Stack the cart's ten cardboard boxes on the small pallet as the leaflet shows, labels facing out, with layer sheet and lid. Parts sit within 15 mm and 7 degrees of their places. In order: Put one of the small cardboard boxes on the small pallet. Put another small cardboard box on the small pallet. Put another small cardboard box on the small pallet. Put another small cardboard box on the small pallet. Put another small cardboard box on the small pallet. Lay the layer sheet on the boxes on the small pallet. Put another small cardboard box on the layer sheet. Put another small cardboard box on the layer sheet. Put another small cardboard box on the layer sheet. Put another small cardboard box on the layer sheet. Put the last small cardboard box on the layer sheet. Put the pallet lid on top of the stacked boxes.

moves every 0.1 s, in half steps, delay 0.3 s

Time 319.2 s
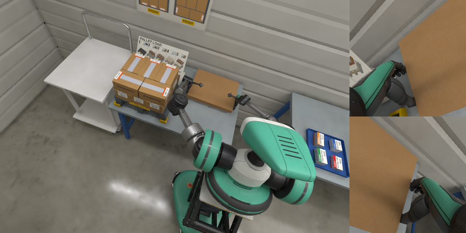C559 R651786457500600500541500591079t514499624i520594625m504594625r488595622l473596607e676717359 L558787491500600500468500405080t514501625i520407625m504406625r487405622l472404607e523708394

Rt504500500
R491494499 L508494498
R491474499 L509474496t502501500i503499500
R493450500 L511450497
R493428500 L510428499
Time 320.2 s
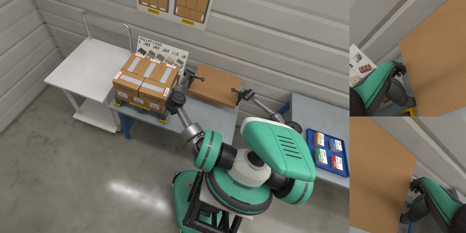C559 R651769457500600500541500591079t515499624i521594625m504594625r488595622l473596607e680709359 L558771491500600500469500405080t515501624i521406625m504406625r487405622l472404607e520701392

R491394499 L509394496t501498500i501502500m500501500
R491394499 L509394496t500493501i500505501m500502500
R493396500 L509396496t500491501i500506501m500503500
R493396500 L509396496t501495501i501503501m500501500e513462501
R493398500t504499500 L509396496t501499500i502501500
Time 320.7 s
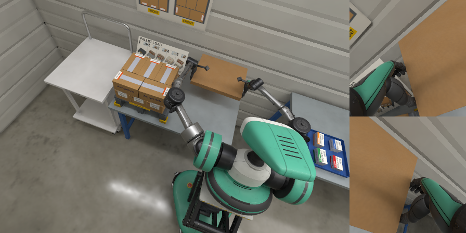C559 R651743457500600500541500591079t515500624i521594625m504594625r488595622l473596607e682697358 L558744491500600500469500405079t515500625i520406625m504406625r487405622l472404607e517691390

R493398500i502501500 L508398498t501502500i502499500m500499500
R491414499 L509412496t501503499
R493424500t504498501i502501501 L508424498m500499500
R493438500i501501501 L508436498t501503500i503499500
R493448500 L509450496m500499500
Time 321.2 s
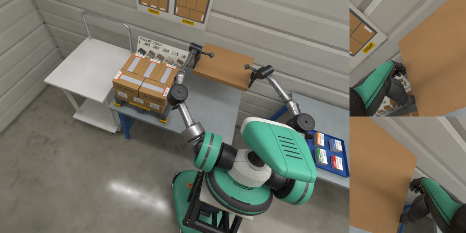C559 R651717457500600500540500591079t515500624i521594625m504594625r488595622l473596607e677685358 L558718491500600500469500405073t514496625i518408626m504407625r487405622l472404607e520683390

R491470499t502500500i501501500 L507468495500504500500t502502500
R492486498t501508501i500496500m500498500
Rt501518501i500491501m500495500 Lt502498500i503501500
Rt502523500i500489501m500494500
Rt502515500i501492500m500497500 L508496498t501500500i502500500
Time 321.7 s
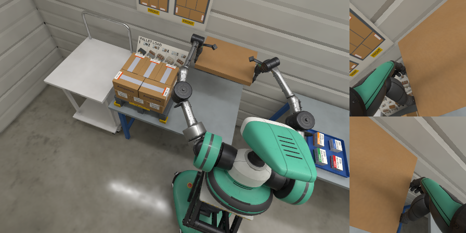C559 R651705457500600500540500591082t514498625i521595626m504594625r488595622l473596607e672679358 L558706491500600500468500405076t514498625i518407625m504406625r487405622l472404607e525679391

Rt502502499i502498499m500501500 Lt501501500 B500504500
Rt501493500i502503500 Lt501502500 B499511500
R490498501t501490500i502504500m500503500 B498519500
Rt501490500i502505500 Li502499500 B498527500
Rt501492500 B498534500
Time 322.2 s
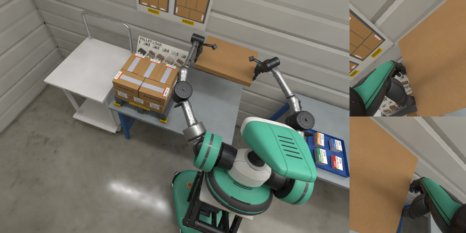C559 R650705457500600500541500591056t514516625i519586626m504590625r488595622l473596607e671679358 L558706491499600500468500405075t513497625i519407625m504406625r487405622l472404607e525679391

Rt501494500i502504500m500502501 Lt502501500 B497541499
Rt502495499m500502500 B496546499
B496551499
Rt502496500 B495554500
Ri502502499 B495557499
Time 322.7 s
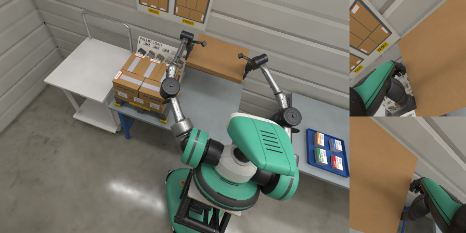C559 R634705462500600500541500591071t513506625i519591626m504593626r488595622l473596607e656679362 L542706496499600500468500405076t513498625i519407625m504406625r487405622l472404607e510678395

B495559499
B496559499
B496558500
B496556500
Rt502498499i502502500 B495552499
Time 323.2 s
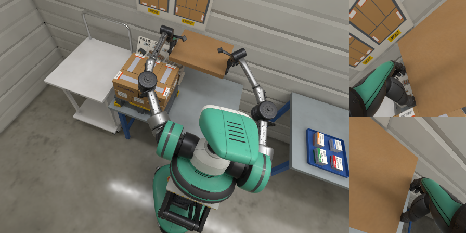C559 R605705469500600500541500591075t513503625i519591625m504594625r488595622l473596607e628679369 L513706504499600500468500405076t514498625i519407625m504406625r487405622l472404607e482678403

B496548499
B497543500
B497536500
B497529500
B498522500
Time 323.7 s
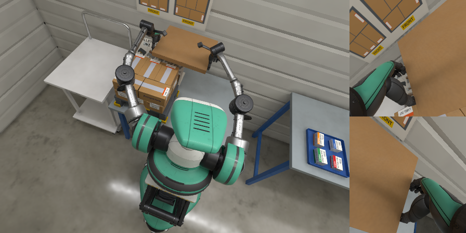C559 R578704477500600500541500591075t513502624i519592625m504594625r488595622l473596607e600679377 L486706512500600500468500405076t514498625i519407625m504406625r487405622l472404607e454679411

B499514500
hold
L512496495
hold
hold
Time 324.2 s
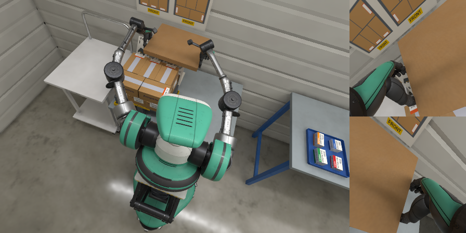C559 R566705480500600500541500591076t513502624i519592625m504594625r488595622l473596607e586679381 L474706515500600500468500405076t514498625i519407625m504406625r487405622l472404607e440678415

hold
hold
hold
hold
R488502481 L500500477
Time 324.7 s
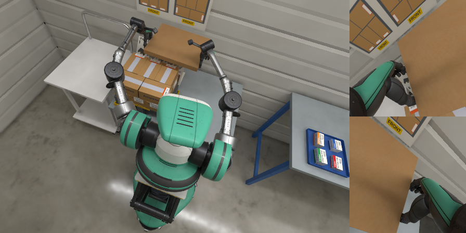C559 R566705480500600500541500591076t513502624i519592625m504594625r488595622l473596607e586679381 L474706515500600500468500405076t514498625i518407625m504406625r487405622l472404607e440678415

R479506460 L490506457
R473510440500498500500 L484508437500502500500
R471512427 L479510425
R469514419497496501500 L476512414497502501500
R468516416 L474514410
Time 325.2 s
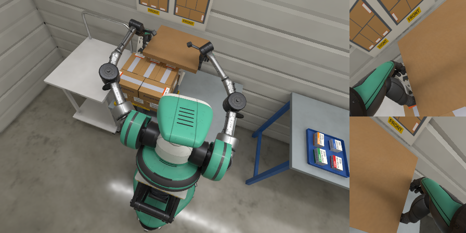C559 R564706475500600500541500591076t513502624i519592625m504594625r488595622l473596607e592679380 L472707510499600500468500405076t514498625i518407625m504406625r487405622l472404607e434679412

R467516414 L472516409e432528442
R465516413 L472516409497500501500
R466516411497498501500 L472516409
R468516412 L472516409
R469516415497496501500 L471516411
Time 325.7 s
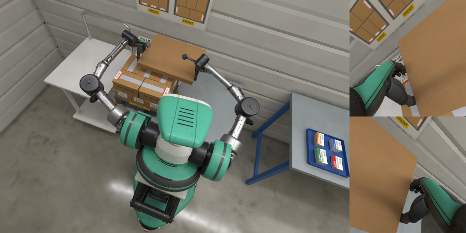C559 R557711454500600500540500592076t514502624i519592625m504594625r488595622l473596607e607679373 L464711488499600500468500405076t514498625i519407625m504406625r487405622l472404607e414686398

R470514417 L472514414497502501500
R474512427 L476512423
R476510437 L478510434
R481508449 L482510448497500501500
R486506461497498501500 L487508460
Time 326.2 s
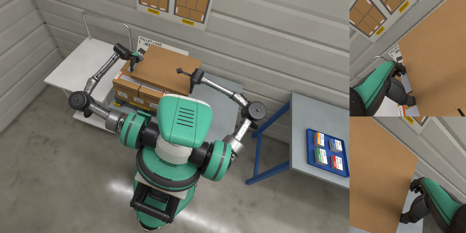C559 R549715432499600499539501592077t514501624i519593625m504594625r488595622l473596607e614679368 L456716465499600499469499405077t514498625i519407625m504406625r487405622l472404607e401699382

R492504479 L495504476
R496500491
L502498497
hold
R495498501 L498498499
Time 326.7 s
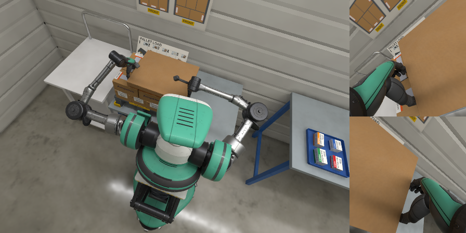C559 R546717422499600498539502592077t514501624i520593625m504594625r488595622l473596607e615679367 L453718455499600499470498405077t515499625i519407625m504406625r487405622l472404607e398706373

R480496507501498498500 L484500504
R462496513 L466502510498502499500
R443494518500498496500 L448504518499502497500
R431492522 L436506523500502496500e498516487
R423492524500500496500 L429508526499502495500e500514493
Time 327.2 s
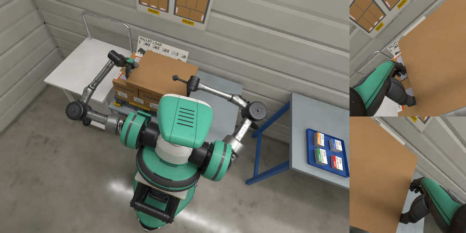C559 R544717422499600498539503592077t514501624i520593625m504594625r488595622l473596607e614678368 L450718455498600498470498405077t515499625i519407625m504406625r487405622l472404607e398707373

R423492524500500496500 L429506526e501510498
R429492523500498496500 L433506523499500497500
R437494521 L442504519499500497500
R450494517501498498500 L456504516
R465498512501498498500e459484504 L468504511501502498500t501501500
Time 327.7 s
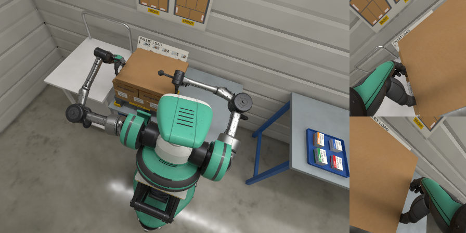C559 R526715428503600496539502592077t515501624i520593625m504594625r488595622l473596607e597675376 L433720462502600497470497405077t515499625i519407625m504406625r487405622l472404607e397709371

R481512505e481482496 L485514505
R493526500e494494499 L497526501
R502530497 L506528497
R506526497 L509524496
R506522497501500503500 L509514496501502503500
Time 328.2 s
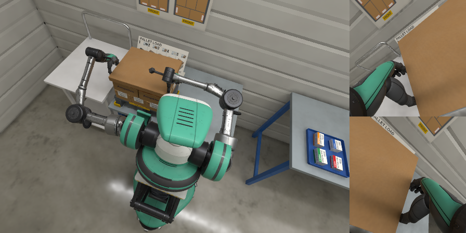C559 R517717432504600496538502592077t515501624i519593625m504594625r488595622l473596607e584672379 L423723465504600496470498405077t514499625i519407625m504406625r487405622l472404607e397710370

R504522498502500504500 L506506497501502505500
R501522498501498505500 L505502496503500506500
R501522498501498505500 L504500498503500506500
R500524500504498505500 L503504499
R498524499502498504500 L503508499502502504500
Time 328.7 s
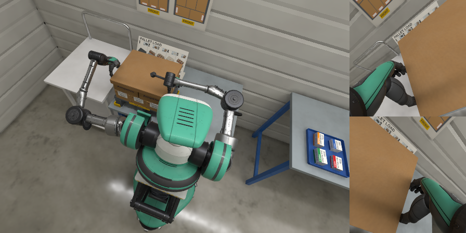C559 R518724431502600497539502592077t515501624i520593625m504594625r488595622l473596607e587674379 L425728465502600497470497405077t514499625i519407625m504406625r487405622l472404607e397712369

R496524500 L500516500
R496522500 L498520499
R497514501
L501504498
R498502499
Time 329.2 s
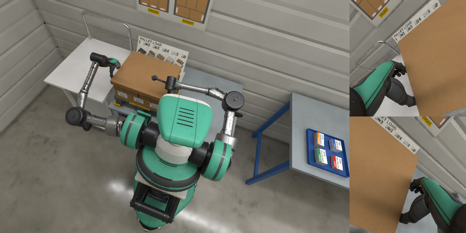C559 R518730431499600498538502592077t515501624i520593625m504594625r488595622l473596607e589677380 L424730465498600498470498405077t514499625i519407625m504406625r487405622l472404607e397712367

L503500499
R501502498 L500500500
R514500492500500500500 L487498506
R529496487 L472494509
R529476478t500496500i500503500m500503500r500503500l499502499 L463476499t500503499i501497500m500497500r500497500l500498499
R522454466t500491500i500506500m500508500r500508500l499506497 L464456486t500509499i500492500m500491500r500493500l500494497
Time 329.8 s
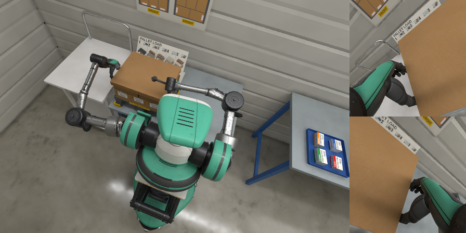C559 R518731431499600498538502593078t515501624i520594625m504594625r488595622l473596607e589678380 L424732465498600499470498405078t515499625i520407625m504406625r487405622l472404607e397713367

R514436457t500489499i500508500m500511500r500508500l500507496 L464436474t500512498i500489499m500489500r500490500l499492496
R508428454t500492499i500509499m500509500r500508500l500507496 L464428470m500491500r500492500
R508434458l499506497 L468434472i500496499l500497498
R507444465 L474444478e503498511
R505456475l499504498e505466480 L480456483
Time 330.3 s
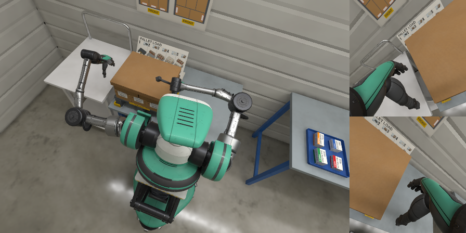C559 R523721423499600499538502592096t515491624i521602625m504603625r487603622l473599605e596674376 L414721462499600499469498405096t515509623i521396625m504396625r487396622l472397603e397712367

R504470481e501462478 L485468489
R502484489 L492484493l500501501
R500494496
L500500500l499500500
Ll500499500
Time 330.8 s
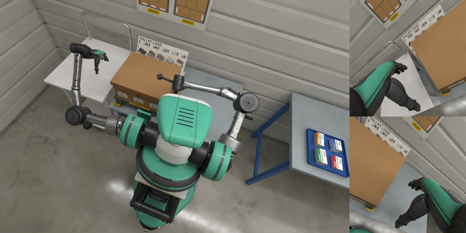C559 R525709416499600499538502592096t515488623i521606624m504606625r487607622l472605602e598665371 L408709458499600499470498405096t515512623i521394624m504394625r487394622l472396602e397710369

hold
hold
hold
hold
hold
